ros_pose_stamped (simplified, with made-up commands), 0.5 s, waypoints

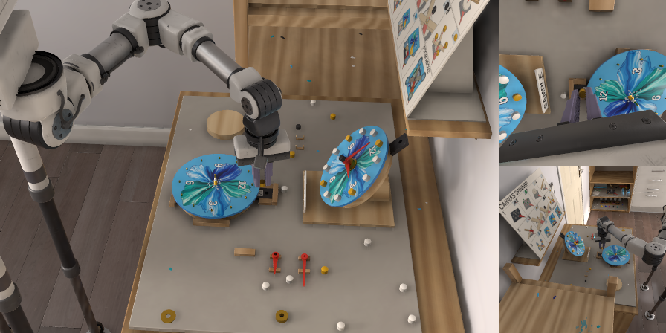R 666 46 86, 1 0 -100, -98 -19 -1, 13. Base. Camera 658 -942 1089, -1 72 -70, 100 1 -1
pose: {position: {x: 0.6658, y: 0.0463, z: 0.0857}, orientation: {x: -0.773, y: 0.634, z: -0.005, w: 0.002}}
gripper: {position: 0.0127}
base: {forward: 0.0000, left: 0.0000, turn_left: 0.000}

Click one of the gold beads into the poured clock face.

pose: {position: {x: 0.6431, y: 0.0692, z: 0.0735}, orientation: {x: -0.773, y: 0.634, z: -0.003, w: 0.001}}
gripper: {position: 0.0004}
